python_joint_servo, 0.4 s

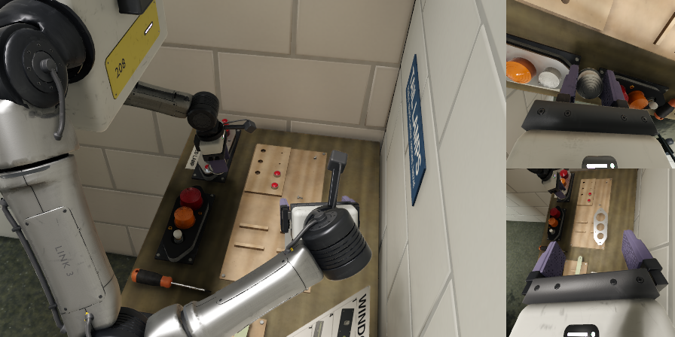R joints 20 30 -27 110 -91 86 -61, 407 -102 379, -21 80 -56, 97 25 -1, 94. L joints -44 -4 7 117 2 -62 0, 135 263 100, 19 3 -98, 14 -99 -1, 38. Torso joints 692. Camera 423 -656 1010, -15 70 -70, 98 20 -1
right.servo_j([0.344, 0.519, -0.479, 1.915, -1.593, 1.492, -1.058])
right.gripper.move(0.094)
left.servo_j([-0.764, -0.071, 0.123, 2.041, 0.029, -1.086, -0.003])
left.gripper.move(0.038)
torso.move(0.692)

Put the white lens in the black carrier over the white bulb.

left.servo_j([-0.823, 0.007, -0.046, 2.075, 0.058, -1.045, -0.156])
left.gripper.move(0.000)
